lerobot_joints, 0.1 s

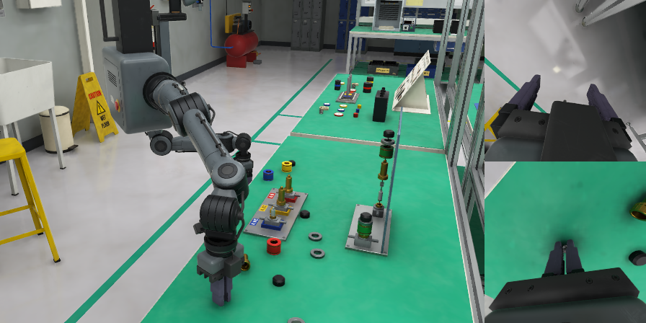R joints 45 106 -119 34 -38 63 119, -82 -904 813, 0 0 -100, 95 31 0, 10. L joints 12 -6 -24 82 -7 -95 31, 462 41 564, 0 0 -100, 0 -100 0, 94. Torso joints 253. Base. Camera -407 -1630 1468, 42 82 -39, 89 -46 0
{"right_j1.pos": 44.5, "right_j2.pos": 105.9, "right_j3.pos": -119.0, "right_j4.pos": 34.0, "right_j5.pos": -38.2, "right_j6.pos": 62.7, "right_j7.pos": 118.8, "right_grip.pos": 11, "left_j1.pos": 11.6, "left_j2.pos": -5.9, "left_j3.pos": -23.8, "left_j4.pos": 82.0, "left_j5.pos": -6.7, "left_j6.pos": -95.1, "left_j7.pos": 31.1, "left_grip.pos": 100, "t1.pos": 253.0, "forward.pos": 0.0, "left.pos": 0.0, "turn_left.pos": 0.0}

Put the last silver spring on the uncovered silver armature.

{"right_j1.pos": 42.5, "right_j2.pos": 106.4, "right_j3.pos": -117.1, "right_j4.pos": 34.0, "right_j5.pos": -38.8, "right_j6.pos": 63.2, "right_j7.pos": 117.8, "right_grip.pos": 0, "left_j1.pos": 11.6, "left_j2.pos": -5.9, "left_j3.pos": -23.8, "left_j4.pos": 82.0, "left_j5.pos": -6.7, "left_j6.pos": -95.0, "left_j7.pos": 31.1, "left_grip.pos": 100, "t1.pos": 253.1, "forward.pos": 0.0, "left.pos": 0.0, "turn_left.pos": 0.0}
